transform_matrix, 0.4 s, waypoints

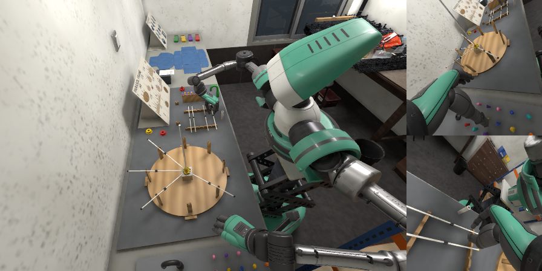R 334 -356 89, 5 17 -98, -97 25 -1, 4, tips 15 33 124, 16 61 126, 7 43 74, -10 40 66, -22 39 59. L 379 349 177, 0 1 -100, -57 82 0, 96, tips 15 12 123, 21 -106 124, 4 -106 125, -12 -107 122, -28 -104 102. Base. Camera 494 516 826, -8 -68 -73, -99 14 -2
right matrix: -0.244 -0.968 0.050 0.334 -0.954 0.249 0.169 -0.356 -0.176 -0.007 -0.984 0.089; gripper: 0.004; thumb: 0.015 0.033 0.124; index: 0.016 0.061 0.126; middle: 0.007 0.043 0.074; ring: -0.010 0.040 0.066; little: -0.022 0.039 0.059
left matrix: -0.822 -0.570 0.000 0.379 -0.570 0.822 0.006 0.349 -0.003 0.005 -1.000 0.177; gripper: 0.096; thumb: 0.015 0.012 0.123; index: 0.021 -0.106 0.124; middle: 0.004 -0.106 0.125; ring: -0.012 -0.107 0.122; little: -0.028 -0.104 0.102
base: 0.000 0.000 0.000

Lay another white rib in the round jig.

right matrix: -0.005 -1.000 0.007 0.317 -0.978 0.006 0.206 -0.397 -0.206 -0.006 -0.978 0.050; thumb: 0.015 0.034 0.124; index: 0.016 0.060 0.125; little: -0.021 0.039 0.060
left matrix: -0.822 -0.570 -0.001 0.379 -0.570 0.822 0.006 0.349 -0.003 0.005 -1.000 0.177
